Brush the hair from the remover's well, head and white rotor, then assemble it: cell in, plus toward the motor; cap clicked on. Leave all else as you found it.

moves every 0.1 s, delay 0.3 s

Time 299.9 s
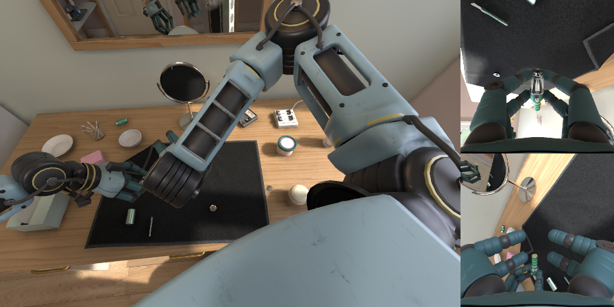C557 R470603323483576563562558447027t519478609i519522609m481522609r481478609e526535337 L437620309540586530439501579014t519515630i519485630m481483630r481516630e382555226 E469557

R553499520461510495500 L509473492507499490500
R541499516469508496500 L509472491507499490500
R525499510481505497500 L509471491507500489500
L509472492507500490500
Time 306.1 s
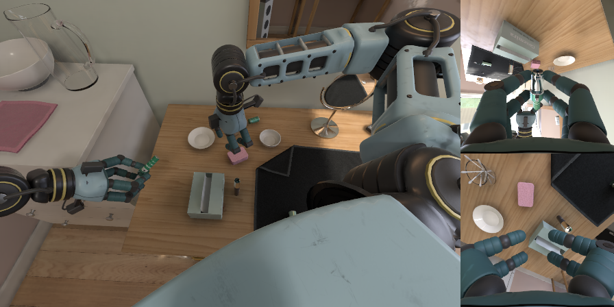C557 R499606329500600500554500416027t519478609i519522609m481522609r481478609e575541332 L444604299557569545437502578014t519515630i519485630m481483630r481516630e381556205 E469557

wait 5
Rt500498503i500502503m500502503r500498503
Rt500489513i500511513m500511513r500489513
Rt500475520i500527521m500527521r500473521
Rt500463517i500535518m500535518r500465518
Rt500469509i500532510m500532510r500468510
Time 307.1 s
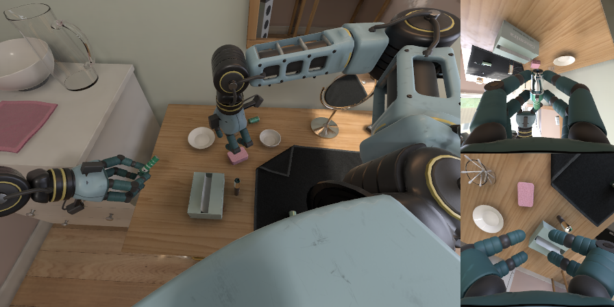C557 R499606329500600500554500416034t519474614i519525614m481525613r481475613e575541332 L444604299557569545437502578014t519515630i519485630m481483630r481516630e381556205 E469557

Ri500521502
Rt500493500m500510500r500489500
hold
Rr500498500
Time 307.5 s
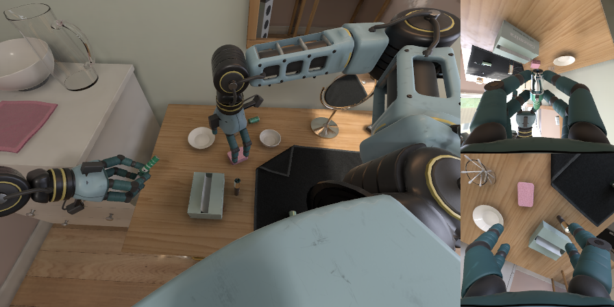C557 R499606329500600500554500416110t519436631i519562632m481562631r481438631e575541332 L444604299557569545437502578014t519515630i519485630m481483630r481516630e381556205 E469557

R501500500500499500500t500505500i500495500m500495500r500505500
R502501504500493500500t500512500i500488500m500488500r500512500
R504502510500484500500t500511500i500488500m500488500r500511500
R507505518500472500500t500510500i500489500m500489500r500511500
R510507525500461500500t500511500i500489500m500489500r500511500
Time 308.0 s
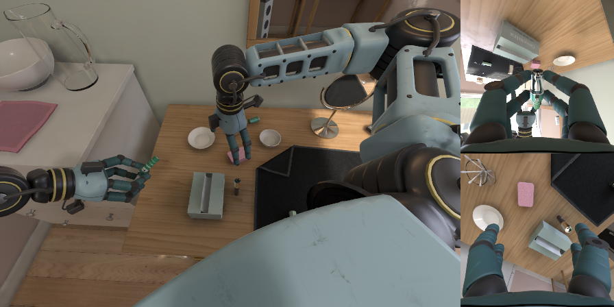C557 R499606329500600500554500416112t519435631i519565631m481565631r481435631e575541332 L444604299557569545437502578014t519515630i519485630m481483630r481516630e381556205 E469557

R512508529501454500500t500511500i500489500m500489500r500511500
R513508531501451500500t500510500i500489500m500489500r500510500
R513508532501450500500t500510500i500489500m500489500r500510500
R513509532501450500500t500511500i500489500m500489500r500511500e504501498
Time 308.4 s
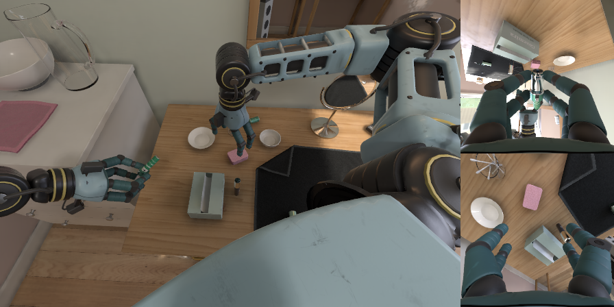C557 R500609335500600500573500432084t519450632i519550631m481551631r481449632e576544330 L443605301558569543439502580014t519515630i519485630m481483630r481516630e378558209 E469557

R513509532501450500500t500511500i500488500m500489500r500511500
R512509532501450500500t500511500i500488500m500488500r500511500
R513508531501450500500t500506500i500495500m500495500r500506500
R512508531501450500500t500504499i500495499m500494499r500506499
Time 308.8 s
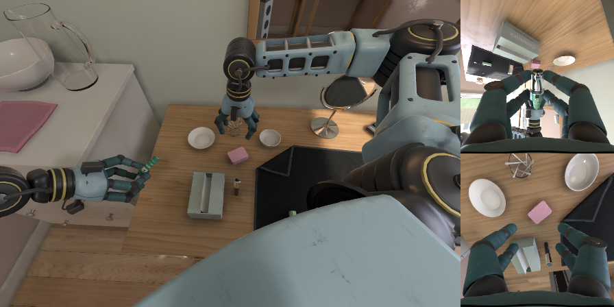C557 R504611346500600500599500484058t519463632i519537631m481538632r481461632e579544330 L444604299557569545437502578014t519515630i519485630m481483630r481516630e381556205 E469557

R512508531501450500500t500503499i500496499
R512509532501450500500t500506498i500491498m500491498r500508498
R513509532501450500500t500501500i500498500m500498500r500502500
R513508532501450500500t500499501i500501501m500501501e492502504
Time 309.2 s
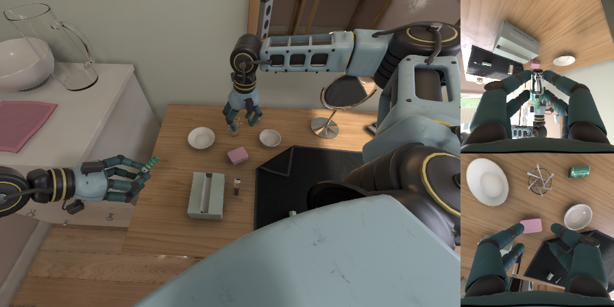C557 R508614357500600500591500541039t519473631i519528631m481528631r481471632e579545330 L444604299557569545437502578014t519515630i519485630m481483630r481516630e381556205 E469557

R513508531501450500500i500503501m500503501e490500505
R512508531501450500500
R512509531501450500500
R512509531501450500500
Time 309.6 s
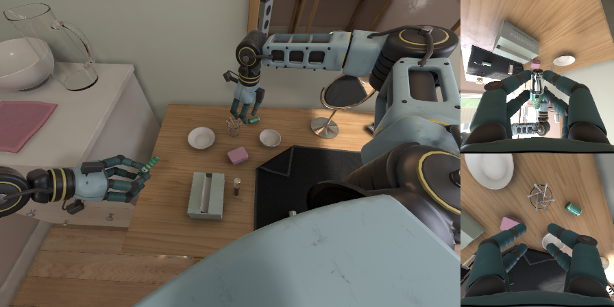C557 R512617368499600500554501584032t519476631i519524631m481524631r481475631e578547331 L444604299557569545437502578014t519515630i519485630m481483630r481516630e381556205 E469557

R511511530501452500500
R510515527501457500500
R508524521501469499500
R505531516
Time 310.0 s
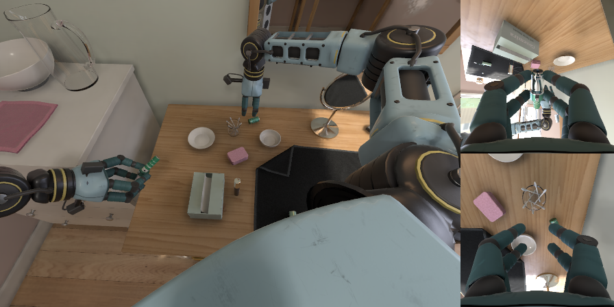C557 R516621380499600500492500600034t519475631i519525631m481526631r481474631e573548333 L444604299557569545437502578014t519515630i519485630m481483630r481516630e381556205 E469557

R503531510
R501526506
R501516503
hold
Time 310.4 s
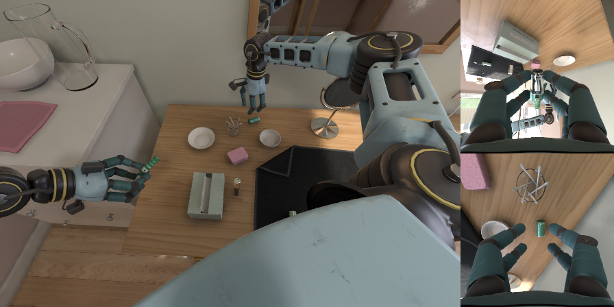C557 R519629388500600500459501591034t519475631i519525631m481526631r481474631e568552334 L444604299557569545437502578014t519515630i519485630m481483630r481516630e381556205 E469557

hold
R500500499
hold
hold
